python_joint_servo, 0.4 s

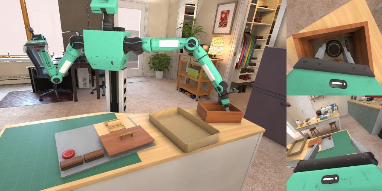R joints 0 36 46 143 -91 82 -3, 412 -347 1153, 78 57 -28, 57 -82 -8, 110. L joints 25 98 -99 60 -48 18 35, 127 982 767, 1 42 -91, 100 -7 -2, 55. Torso joints 634. Base. Camera 1338 579 1293, -91 -19 -36, -22 97 5
right.servo_j([0.007, 0.632, 0.798, 2.503, -1.584, 1.425, -0.055])
right.gripper.move(0.110)
left.servo_j([0.428, 1.712, -1.723, 1.044, -0.843, 0.311, 0.605])
left.gripper.move(0.055)
torso.move(0.634)
base.move(0.000, 0.000, 0.000)

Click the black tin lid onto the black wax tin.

left.servo_j([0.423, 1.707, -1.721, 1.045, -0.848, 0.307, 0.613])
left.gripper.move(0.070)
